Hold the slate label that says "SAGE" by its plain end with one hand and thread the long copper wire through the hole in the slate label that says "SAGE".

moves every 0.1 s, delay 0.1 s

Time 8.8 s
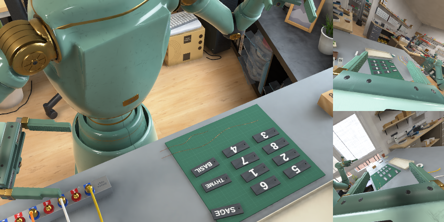C548 R456628341600507499498522402110e365673382 L578623442493507400404474505110e562685520

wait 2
Re500498502 Le496499501
R500501500e500496505 L500501500e492498502
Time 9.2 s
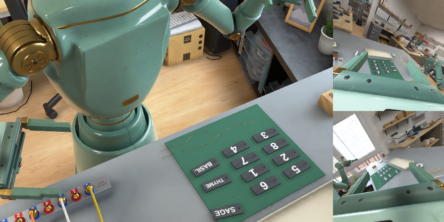C548 R457628341600507499498522402110e365673382 L578623442493507400404474505110e562684520

Re499494507 Le489496502
Re499493508 Le487495503
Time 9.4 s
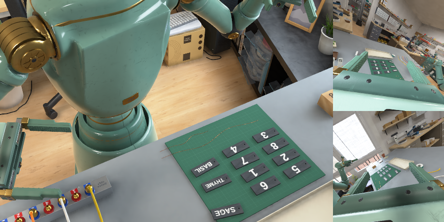C548 R456628341600506499498522402110e365671383 L578623442493507400404474505110e560684521

R500501500e499491510 L500501500e484493503
Re499489511 Le482492504
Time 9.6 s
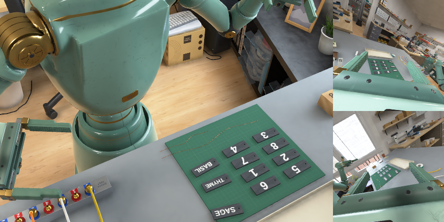C548 R456628341600506499498522402110e365670385 L578623442493507400404474505110e557682522

Re499488512 Le481490505
Re499487512 Le481489505
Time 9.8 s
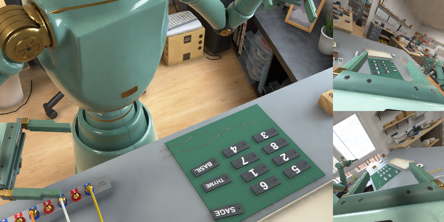C548 R456628341600506499498522402110e365667388 L578623442493506400404474505110e553680523

Re499486512 L500501501e481488505
Re499486511 Le481487505
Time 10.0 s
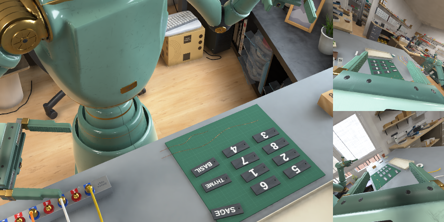C548 R456628341600506499498522402110e365664390 L578623442493506400404474505110e549678524

R499501501e499486511 Le482486504
R499500501e500486510 Le484486504
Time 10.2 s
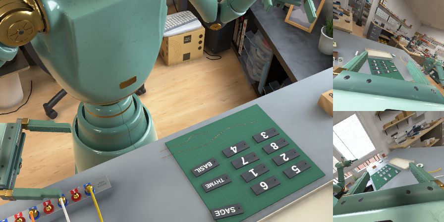C548 R456628341600506499498522402110e365661393 L578623442493506400404474505110e545675525

Re500487508 Le486487504
Re500488507 Le488488503
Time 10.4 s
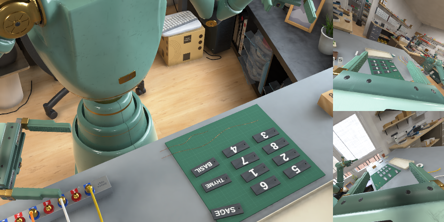C548 R456628341600506499498522402110e365659394 L578623442493506400404474505110e542672525

R500499500e500490505 L499499500e491490502
Re500493503 Le494492502
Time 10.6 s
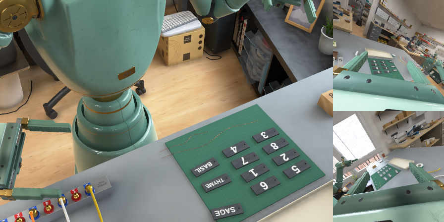C548 R456628341600506499498522402110e365657396 L578623442493506400404474505110e539670526

hold
hold
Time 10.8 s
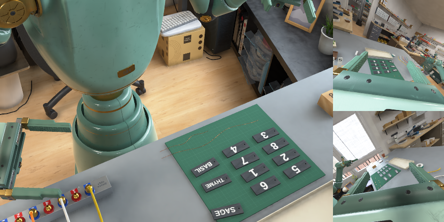C548 R456628341600506499498522402110e365656396 L578623442493506400404474505110e538669526

hold
hold
hold
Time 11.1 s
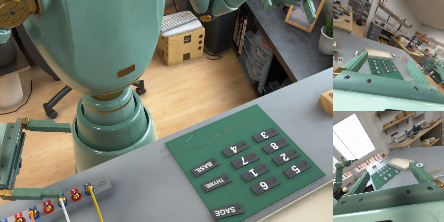C548 R456628341600506499498522402110e365656396 L578623442493507400404474505110e539669526

hold
R508504501499499502460 L491505493501503499460
R517510501498498504460 L481513484502506497460
